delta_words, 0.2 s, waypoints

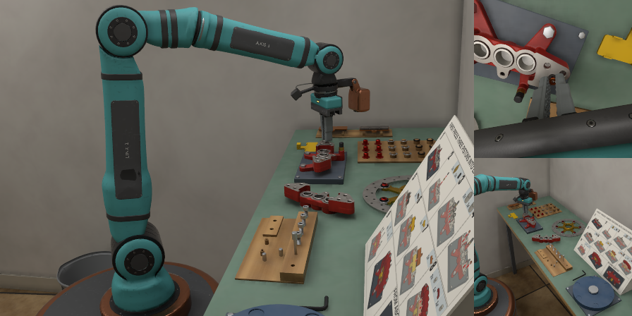R 224 430 1385, 0 100 0, -27 0 96, 10. Camera 505, -3 32 95, 100 9 0

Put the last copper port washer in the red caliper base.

R down 4 tipaway 0 close 9
